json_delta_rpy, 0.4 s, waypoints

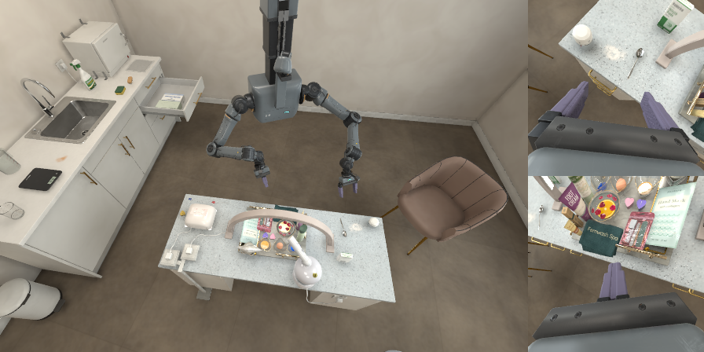R 458 -186 939, 55 14 -82, 8 -99 -12, 0. L 645 329 904, 57 3 -82, 6 -100 0, 94. Base. Camera 1282 -423 2246, -56 15 -82, 26 96 0

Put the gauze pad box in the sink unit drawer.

{"right": {"position": {"x": 0.0, "y": -1.3, "z": 0.3}}, "left": {"position": {"x": 0.3, "y": -1.2, "z": -0.6}}, "base": {"forward": 20.9, "left": 22.0, "turn_left": -2.7}}
